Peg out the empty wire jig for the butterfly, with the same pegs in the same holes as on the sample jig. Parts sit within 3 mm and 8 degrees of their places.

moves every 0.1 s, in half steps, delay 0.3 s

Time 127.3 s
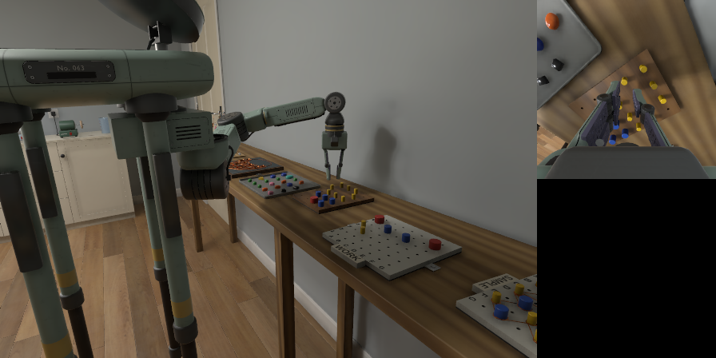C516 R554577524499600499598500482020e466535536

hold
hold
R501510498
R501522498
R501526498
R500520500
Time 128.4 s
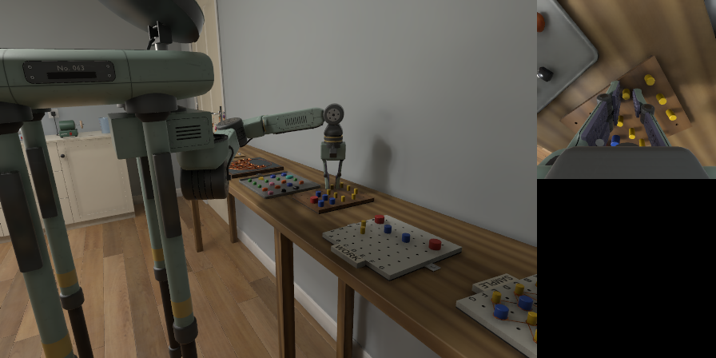C516 R553586525499600500598500482020e465539537

hold
hold
hold
hold
hold
hold
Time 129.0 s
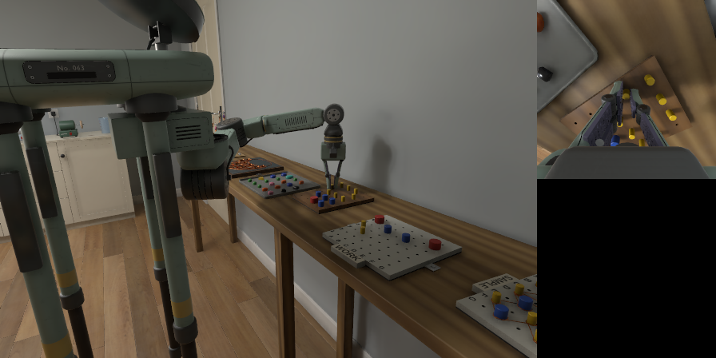C516 R553586525499600500598500482010e465539537

R500486500
R500472500
R502460494
R505458486
R511462471
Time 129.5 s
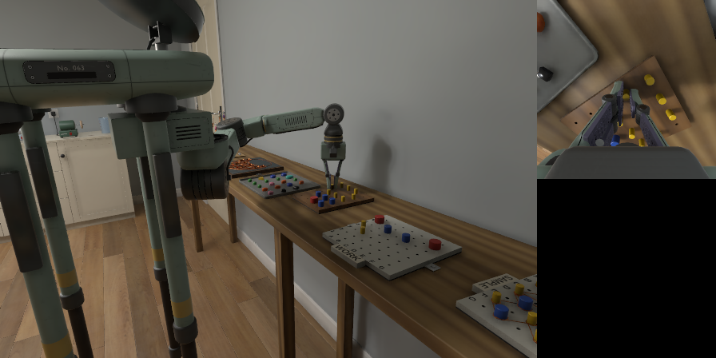C516 R553586525499600500598500482009e465539537

R519470452
R526478433
R530486420
R531492412
R532496407
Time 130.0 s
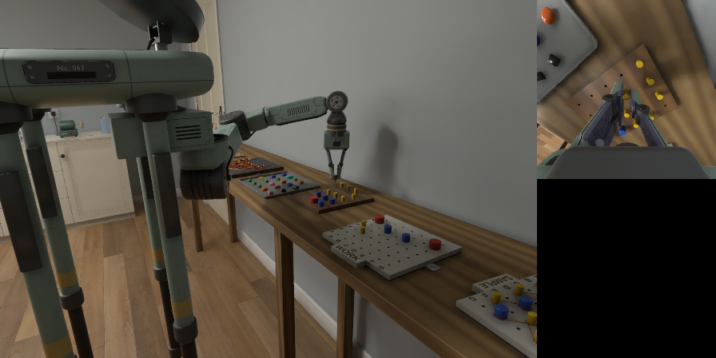C516 R556575519500600500598500482009e470533535

R533498408
R532498410
R533500408
R532500410
R533500408
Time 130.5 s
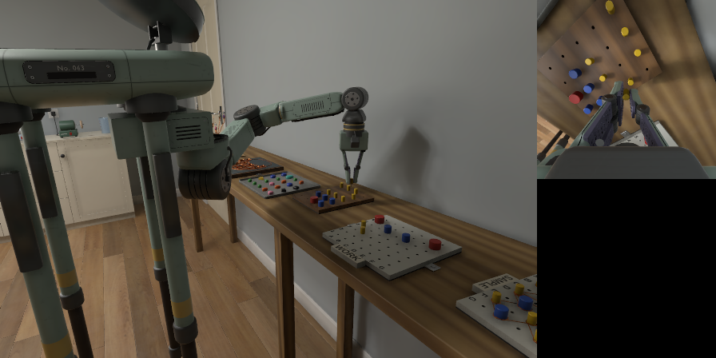C516 R565573495499600500598501482009e484529531

R533500408
R532502410
R534504411
R533506413
R530510416
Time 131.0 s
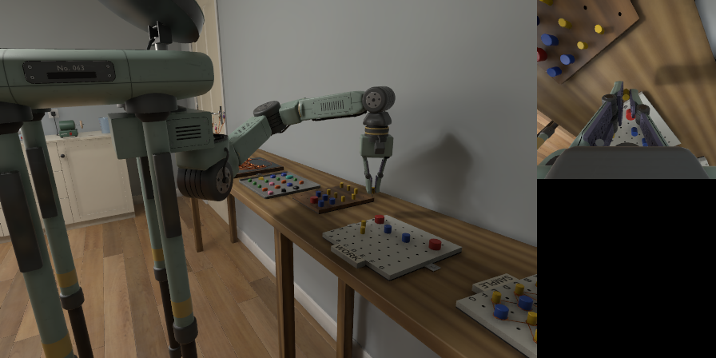C516 R573573472499600500598501482009e502526521

R524518429
R519524445
R514528466
R507530483
R500522493
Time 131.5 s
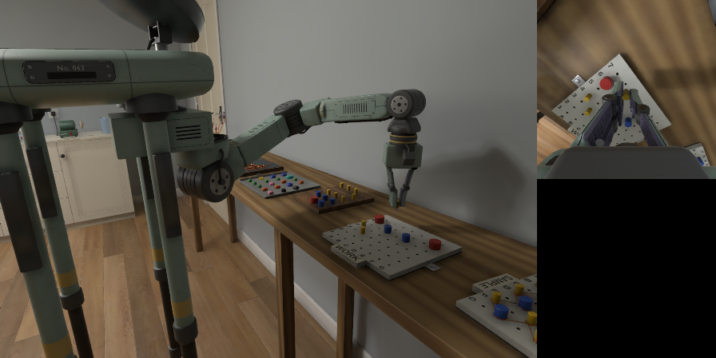C516 R582575448499600500598501482009e518525508

hold
R500500500
hold
hold
R502506501
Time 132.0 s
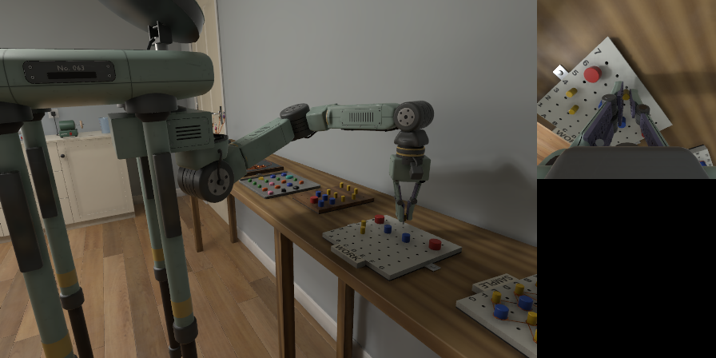C516 R584581441499600500598501482009e521528506

R502514501
R500516500
R500514500
R500516500
R500518500
hold
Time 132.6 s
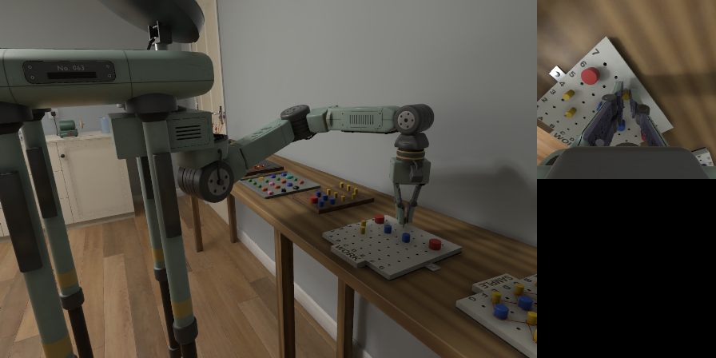C516 R584584442499600500598501482009e522529506

hold
R500502500500502500510
R500502500500502500508
R500502500500500500500
hold
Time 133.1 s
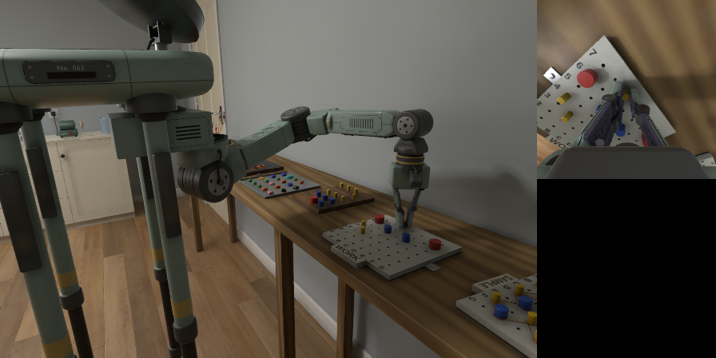C516 R584586442499600500598501482009e522530506

R500498500
R500486500
R499472502
R498462506
R498460513500500500503
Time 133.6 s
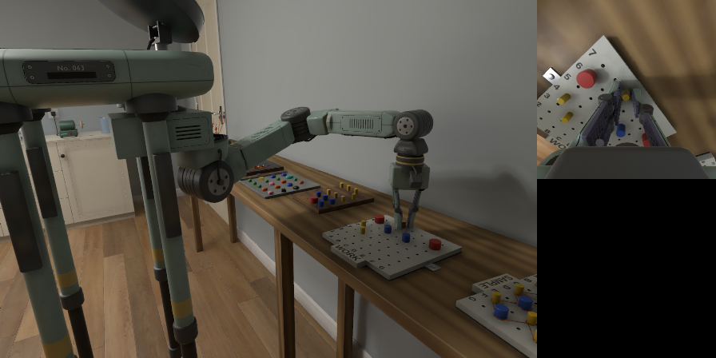C516 R584586442499600500598501481018e522530506

R492462531
R488470551
R483478572
R480486584
R478490593
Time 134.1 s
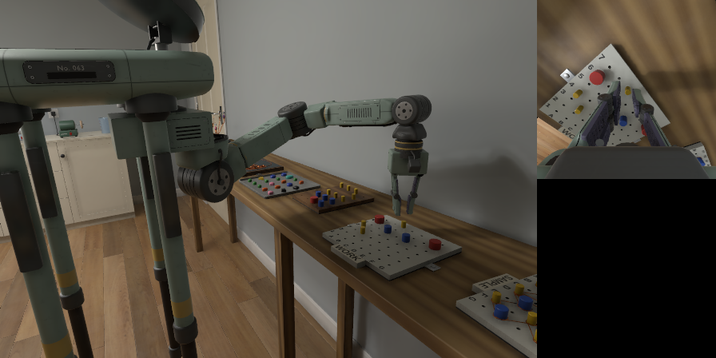C516 R583577445500600500598500481020e519526507

R478492593
R478496597
R476500599
R478502597
R477502594
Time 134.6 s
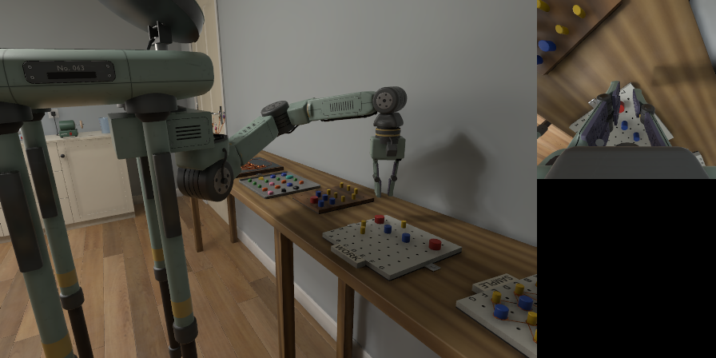C516 R579573465500600499598500481021e505526519

R477500594
R476500599
R478500597
R477502594
R478504593
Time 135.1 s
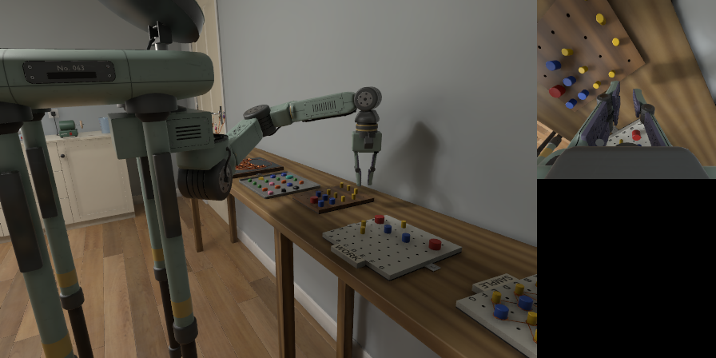C516 R571573495500600499598500481021e490529529

R479510588
R483518576
R485524558
R491530537
R496530519
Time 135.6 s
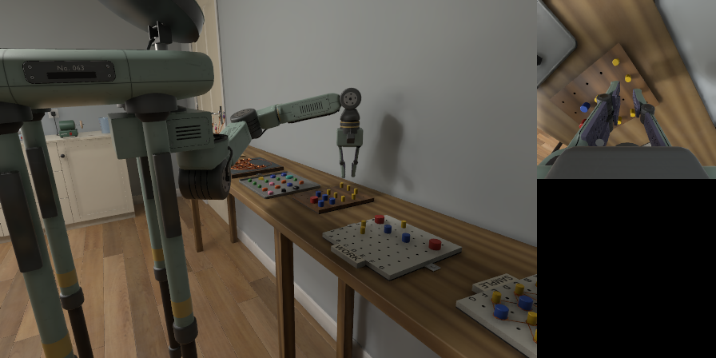C516 R565574520500600499598500481021e478532533

R500520507
hold
hold
hold
R500512500
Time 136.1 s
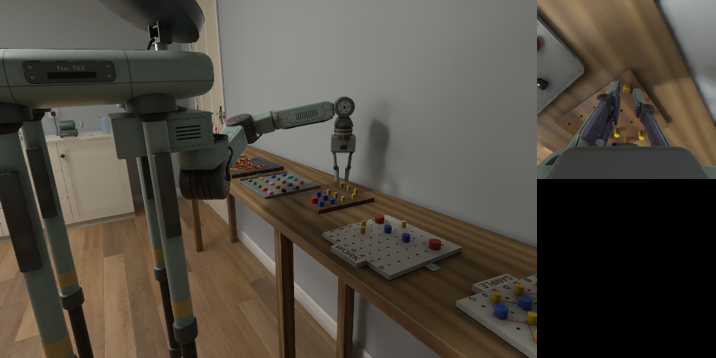C516 R563581530500600499598500481021e474536535

R501522498
R501524498
R500520500
R499512502
R500504500
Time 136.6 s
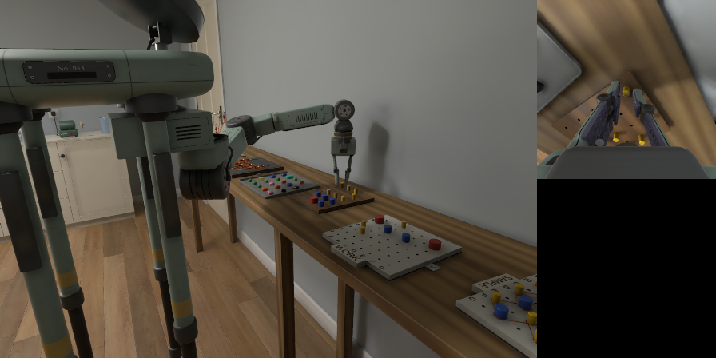C516 R563584530500600500598500481021e474537536

hold
R500500500500500500479
hold
hold
hold
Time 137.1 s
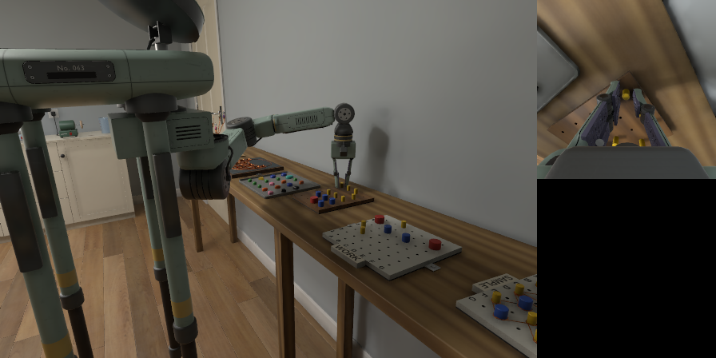C516 R563586530500600500598500481021e474539536

hold
hold
hold
hold
R500486500
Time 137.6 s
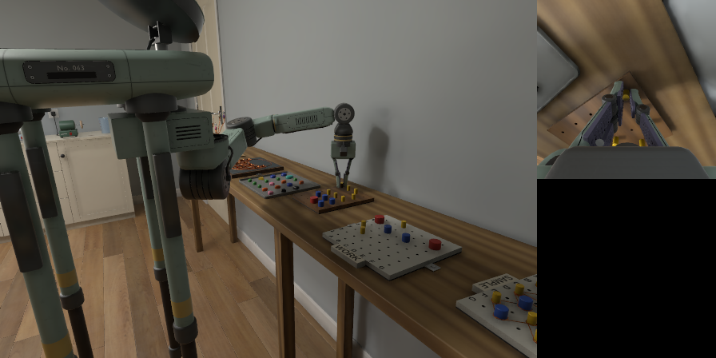C516 R563586530500600500598500481009e474539536

R501472498
R502460494
R502458487
R505462469
R509472450
R513478430
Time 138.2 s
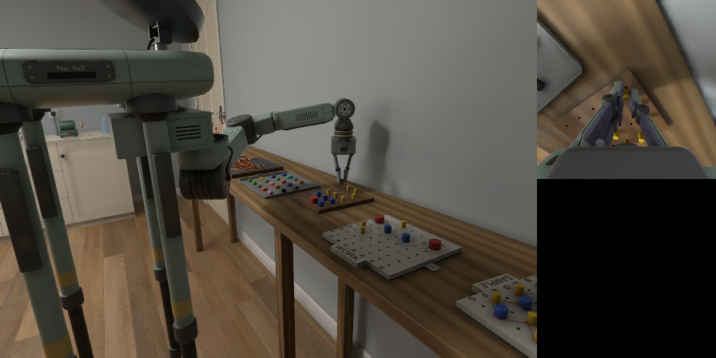C516 R563581529500600500598500481009e475536535

R515484417
R516490408
R517496407
R518498405
R518498405
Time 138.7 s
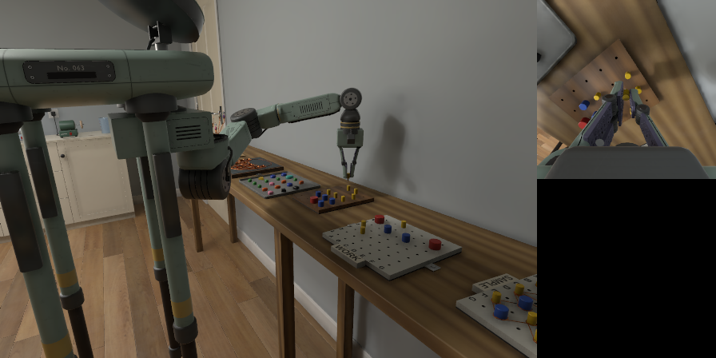C516 R566573514500600500598500481009e480531533

R518500405
R516500406
R516500406
R517500407
R517500407
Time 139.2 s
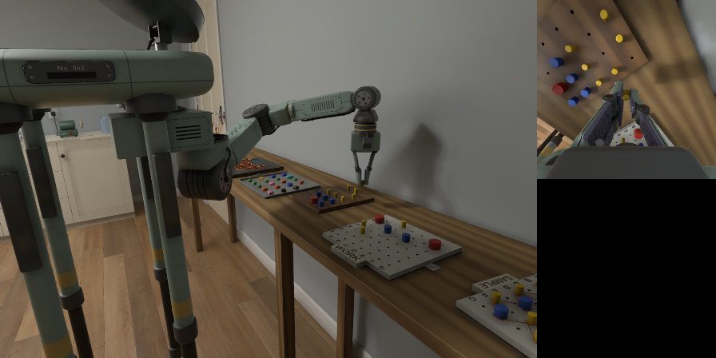C516 R571573488499600500598501481009e492528527

R517500407
R517502404
R517504407
R516506408
R516510416
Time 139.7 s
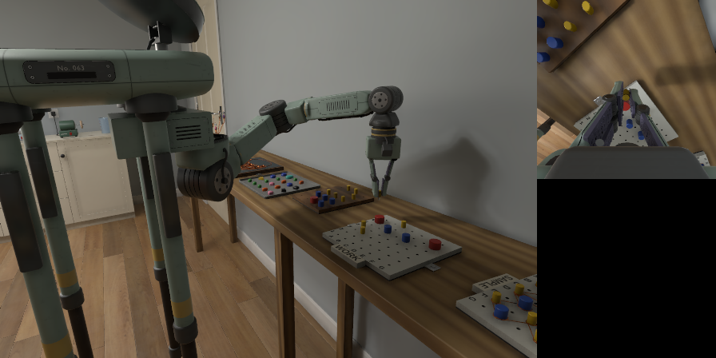C516 R576573462499600500598501481009e507525518

R515518427
R511524444
R507530463
R503530478
R501520491
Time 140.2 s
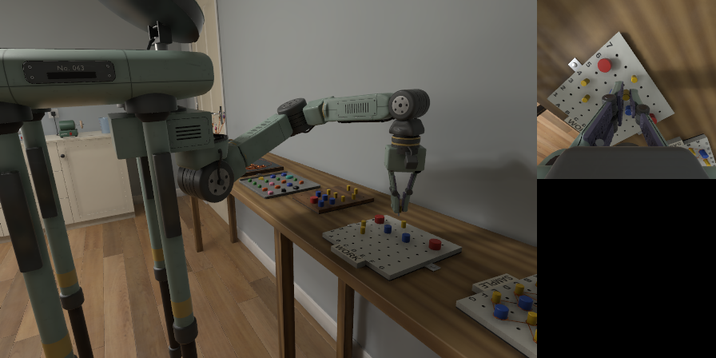C516 R580575438499600500598501481009e521524504

hold
hold
hold
R499506502
R499514502
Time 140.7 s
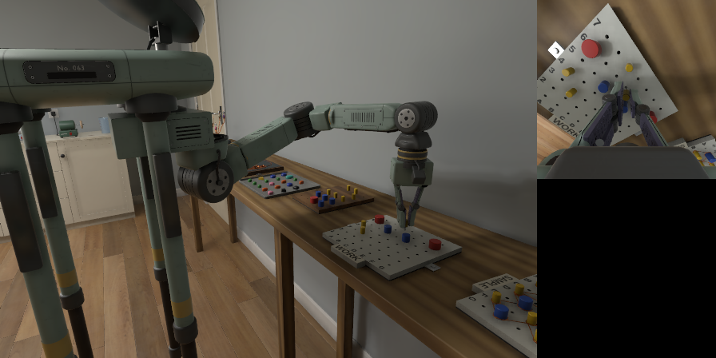C516 R581581432499600500598501481009e524526502

R502516501
R500516500
R500516500
R499518502
hold
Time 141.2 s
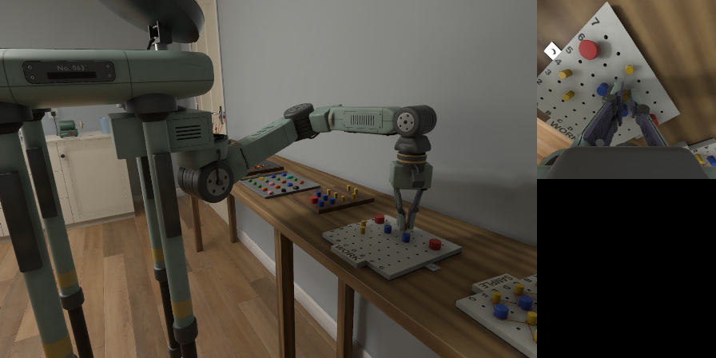C516 R581584432499600500598501481009e524528502

hold
hold
R502502501500500500510
R502502501500500500509
hold
hold
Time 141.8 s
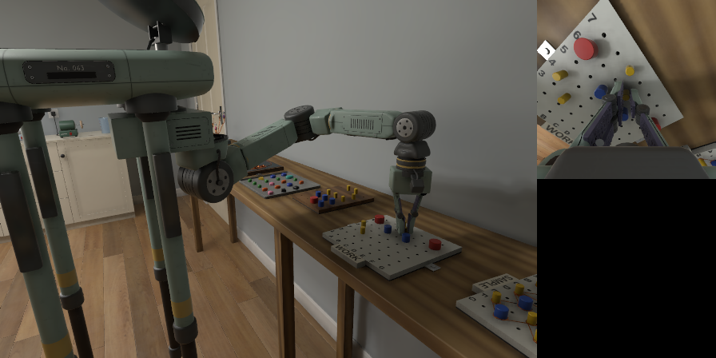C516 R581586432500600499598500481009e524529503

R498490499
R500478500
R500466503
R499460509
R497460522
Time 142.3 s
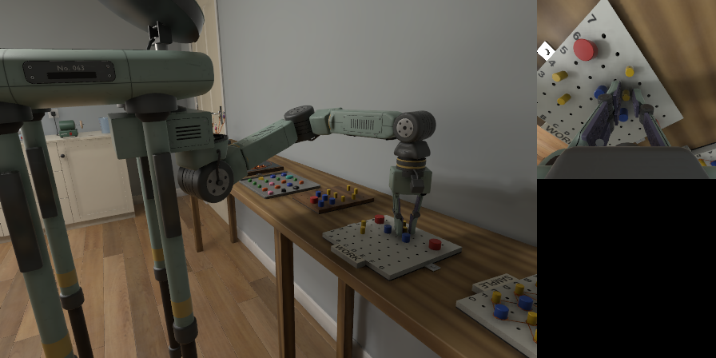C516 R581586432500600499598500481018e524529503

R493466541
R490476562
R489482578
R486488588
R484492594
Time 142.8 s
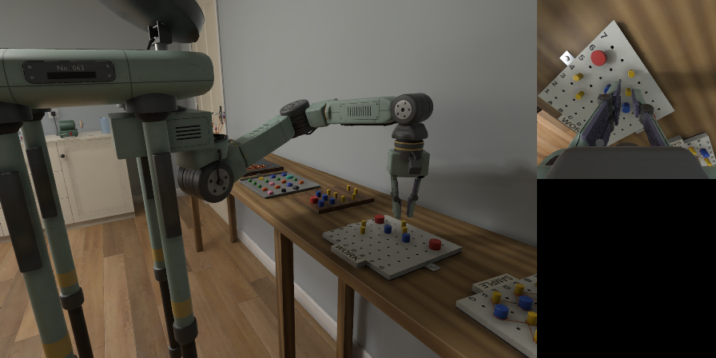C516 R581577436500600499598500481018e521525505

R485496597
R484498594
R484500594
R485502597
R486502596
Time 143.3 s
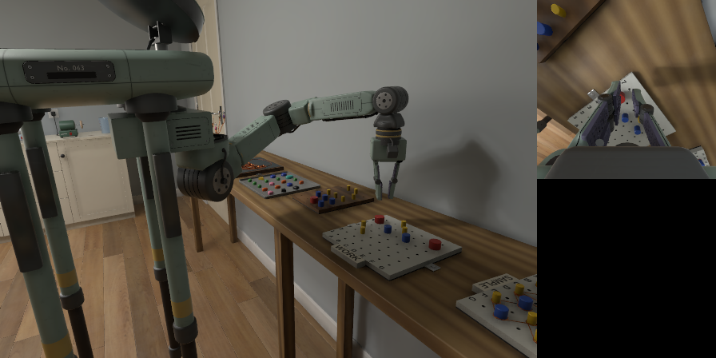C516 R576573462500600499598500481018e507525518

R486500596
R486500596
R485500597
R486504596
R486508593
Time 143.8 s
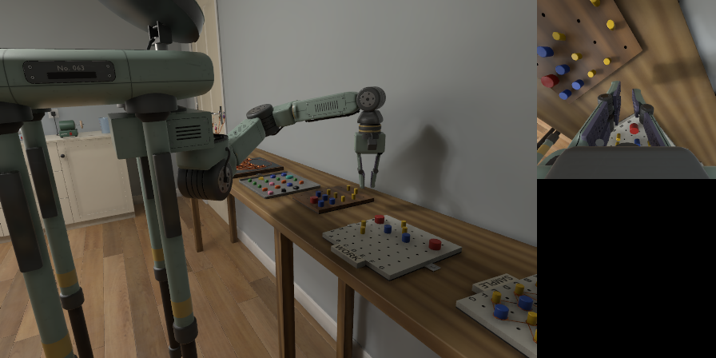C516 R572573488500600499598500481018e493529527

R486514581
R488520568
R494528547
R496532529
R498526513
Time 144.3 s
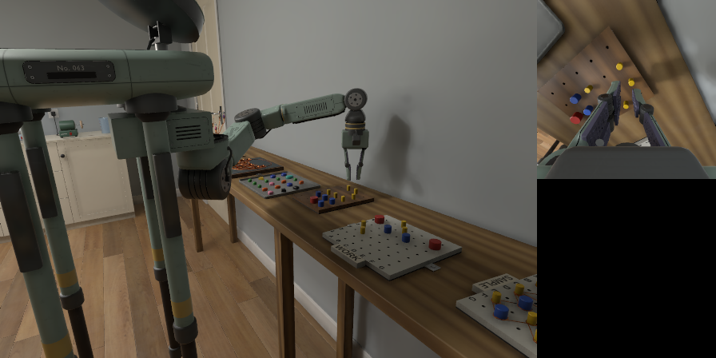C516 R568574513500600499598500481018e482532532

hold
R500502500
hold
hold
R501512498
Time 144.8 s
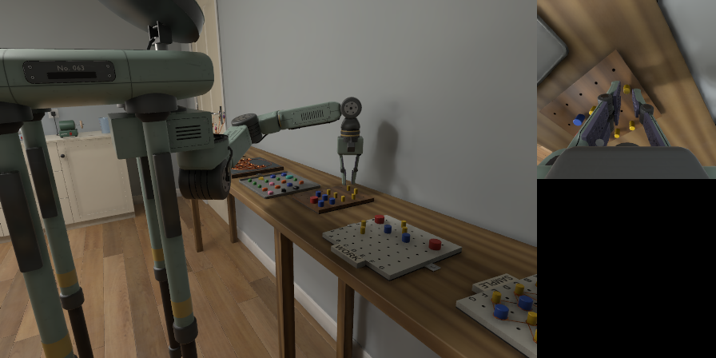C516 R567581521500600499598500481018e479536534

R501522498
R500524500
R500520500
R500512500
hold
hold
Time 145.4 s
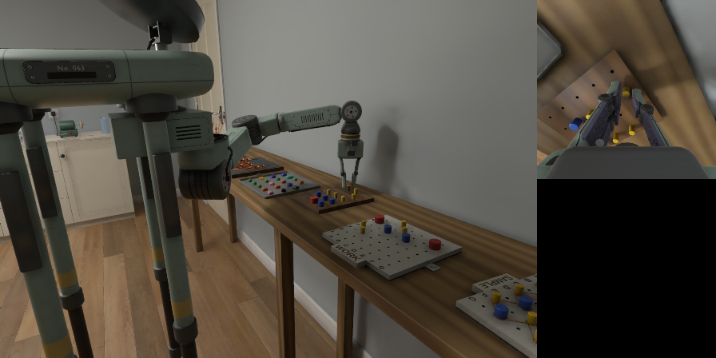C516 R567585521500600500598500481018e479537534

R500500500500500500482
hold
hold
hold
hold
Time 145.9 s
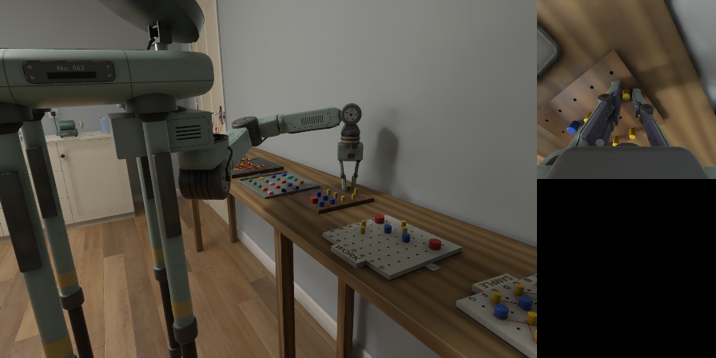C516 R567586521500600499598500481017e479538535

hold
hold
hold
R500486500
R501472498
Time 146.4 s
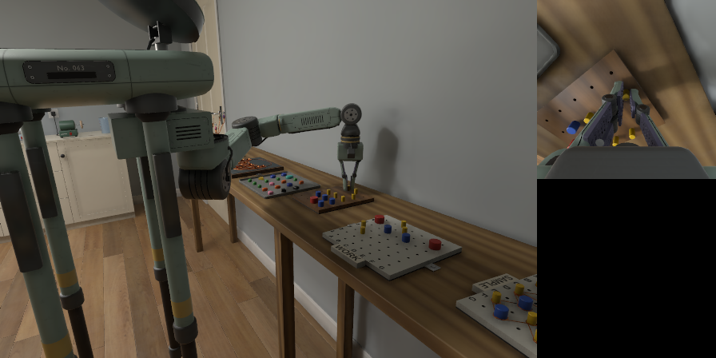C516 R567586521500600499598500481009e479538535

R502462494
R503458485
R508462469
R514470446
R519478428
R523484413
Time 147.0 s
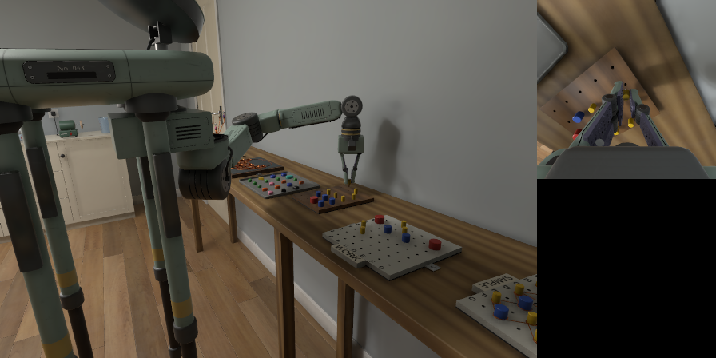C516 R567579519500600499598500481009e480534534

R524490404
R525494400
R524498401
R525500403
R526500401
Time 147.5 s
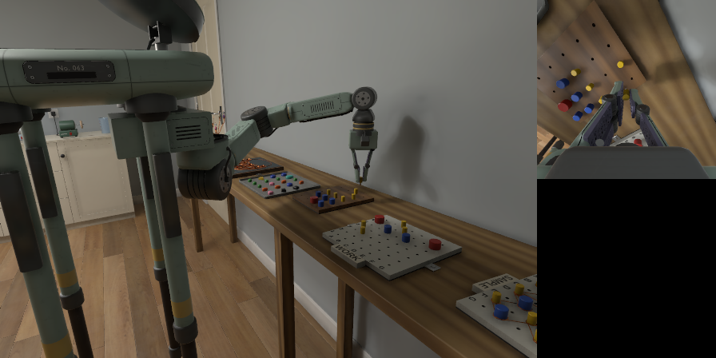C516 R573573499500600500598500481009e490530529

R525500400
R524500401e554484455
R525500403
R526502401
R525504403
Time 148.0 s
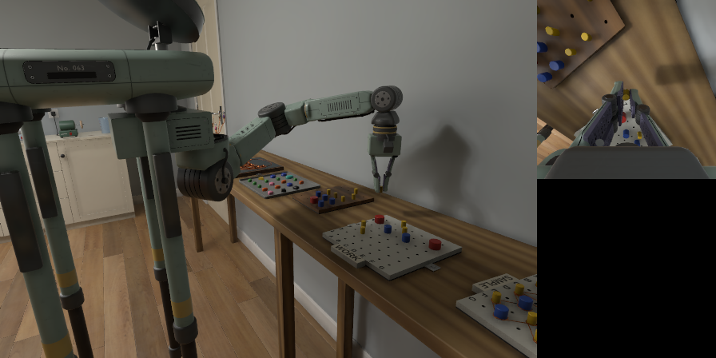C516 R580572471499600500598501481009e505527519

R524506404
R522510407
R518518422
R516524440
R511530461
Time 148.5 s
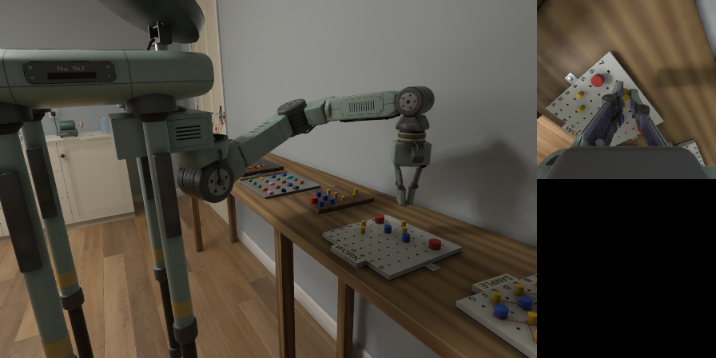C516 R587573444499600500598501481009e521524504

R504530481
R501520491
hold
hold
hold
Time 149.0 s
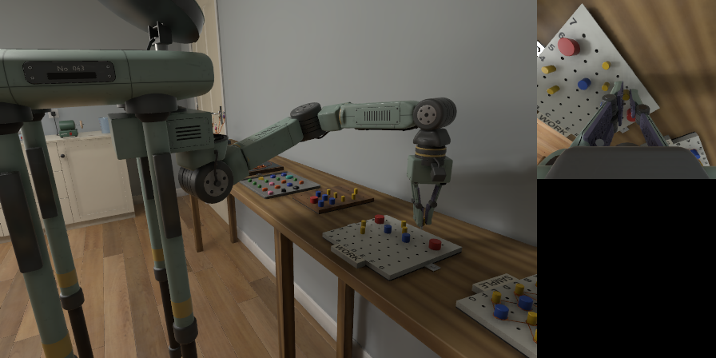C516 R590579430499600500598501481009e529527495

hold
R500506500
R502514501
R502518501
R500516500
R500516500
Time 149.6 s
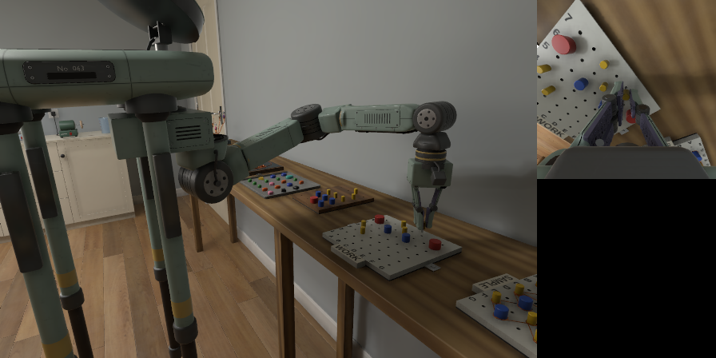C516 R590582429500600499598500481009e529528495

R500516500
R500510500
hold
hold
R500502500500500500510
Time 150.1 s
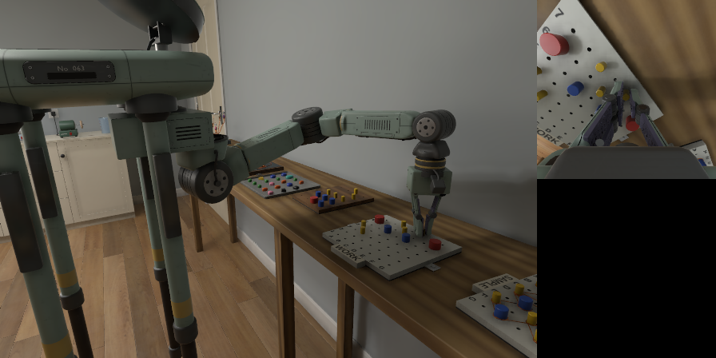C516 R591586429500600499598500481009e530530496

R500502500500500500509
hold
hold
R500492500
R500480500
R499466504
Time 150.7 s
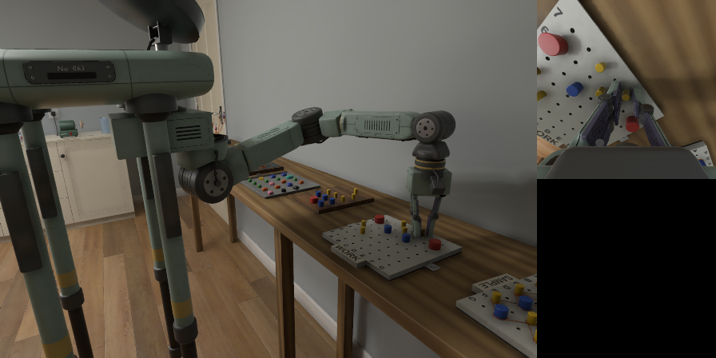C516 R591586429500600499598500481018e530530496

R499458509
R495460524
R490468542
R484476564
R480482584
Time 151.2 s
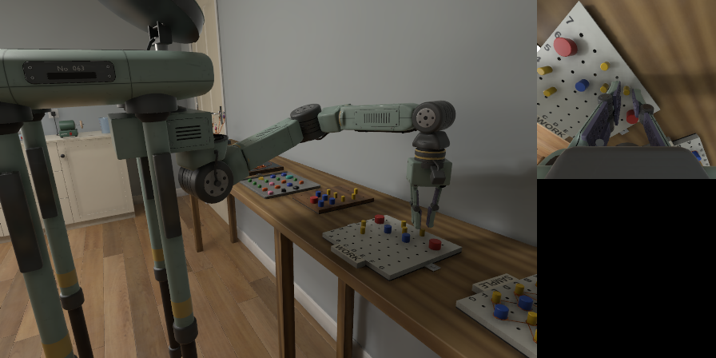C516 R590580430500600499598500481018e529527496

R478486597
R478492597
R479496603
R477500601502500501500
R477500601
